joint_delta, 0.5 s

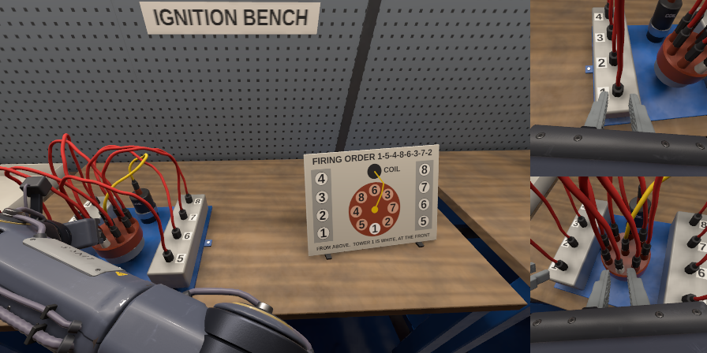R joints -83 62 -18 47 -25 63 56, 344 380 1060, 64 29 -71, 38 -92 -3, 23. L joints -27 -25 -70 96 2 54 -65, 319 551 1003, 70 -9 -71, -12 -99 0, 28. Torso joints 404. Base. Camera 58 4 1433, 80 1 -60, 1 -100 0

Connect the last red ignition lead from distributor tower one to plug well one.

R461381504580500533482500 L597475605440486610524500
